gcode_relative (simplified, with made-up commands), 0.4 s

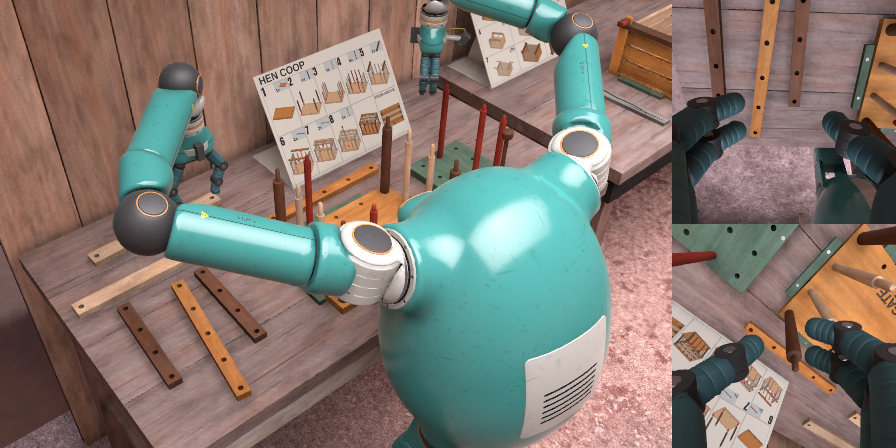R 493 -264 326, 0 2 -100, -79 62 1, 29, tips 0 -23 145, 12 23 146, -12 23 146. L 415 343 324, 0 1 -100, 9 -100 -1, 56, tips 0 37 146, 12 -36 147, -12 -36 147. Base. Camera -633 702 1179, 64 -41 -65, -54 -84 -1

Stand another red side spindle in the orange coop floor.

T1 G91 G1 X47.9 Y-81.8 Z-14.5 A-0.4 B0.0 C0.0 S29.7
T2 G91 G1 X0.0 Y0.0 Z0.0 A0.0 B0.0 C0.0 S55.4
